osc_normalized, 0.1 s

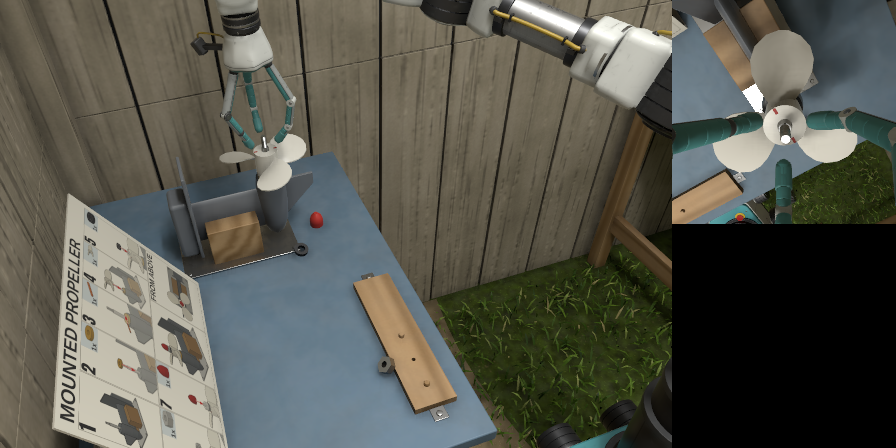R 593 -576 1011, -3 -2 -100, -87 -49 3, 44, tips 0 -28 200, 25 15 199, -25 14 199. Base. Camera 729 330 1583, -21 -72 -66, -95 32 -5

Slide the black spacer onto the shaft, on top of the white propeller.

[-0.081, 0.062, -0.003, -0.033, -0.031, -0.091, 0.60, 0.000, 0.018, -0.006, -0.017, -0.008, -0.006, 0.019, -0.010, -0.006, 0.000, 0.000, 0.000]
